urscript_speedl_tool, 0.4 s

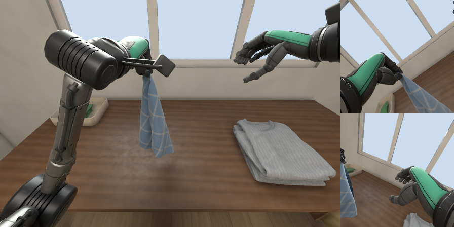R 200 124 379, -47 80 37, -12 -47 87, 52, tips 15 13 124, 21 81 125, 4 81 125, -12 81 121, -28 82 110. L -65 135 389, 10 76 64, -14 65 -75, 0, tips 15 -40 124, 23 -49 125, 5 -48 126, -13 -47 121, -28 -48 109. Base. Head 0 32. Camera 1369, 0 59 81, 100 0 0

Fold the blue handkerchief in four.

speedl(in_tool([0.000, 0.000, 0.000, 0.00, 0.00, 0.00]), a=5) # right
rq_move(116) # right
set_thumb([0.000, 0.000, 0.000]) # right
set_index([0.000, 0.000, 0.000]) # right
set_middle([0.000, 0.000, 0.000]) # right
set_ring([0.000, 0.000, 0.000]) # right
set_little([0.000, 0.000, 0.000]) # right
speedl(in_tool([0.000, 0.000, 0.000, 0.00, 0.00, 0.00]), a=5) # left
rq_move(255) # left
set_thumb([0.000, 0.000, 0.000]) # left
set_index([0.000, 0.000, 0.000]) # left
set_middle([0.000, 0.000, 0.000]) # left
set_ring([0.000, 0.000, 0.000]) # left
set_little([0.000, 0.000, 0.000]) # left
set_base([0.000, 0.000, 0.000])
set_head([0.00, 0.00])
